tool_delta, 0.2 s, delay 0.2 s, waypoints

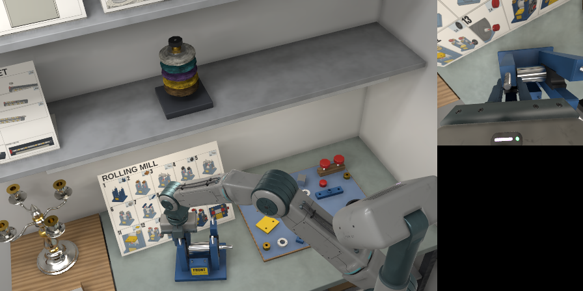R -202 1305 955, 0 100 0, 100 0 0, 29. Base. Camera 1417, -4 68 73, 100 6 0

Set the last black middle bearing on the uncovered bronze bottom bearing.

R499500502499500500490 B500500500
